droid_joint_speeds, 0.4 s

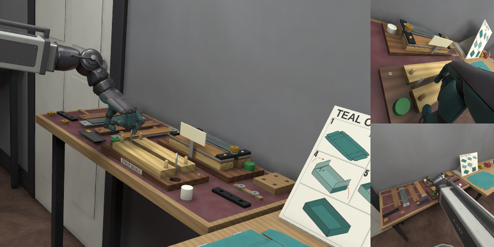R joints -2 81 4 -28 -54 51, 627 -34 71, 1 0 -100, 80 -61 1, 29, tips 16 14 108, 15 81 109, 7 36 87, -9 31 78, -18 32 70. Torso joints 665. Base. Camera 233 -1396 527, 38 88 -28, 92 -37 9

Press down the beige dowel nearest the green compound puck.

[-0.04, -0.02, 0.005, -0.07, -0.06, 0.17, 0.80, 0.003, 0.012, -0.007, 0.003, -0.013, -0.004, 0.000, 0.000, 0.000, 0.000, 0.000, 0.000, 0.000, 0.000, 0.000, 0.000, 0.000, 0.000, 0.000]
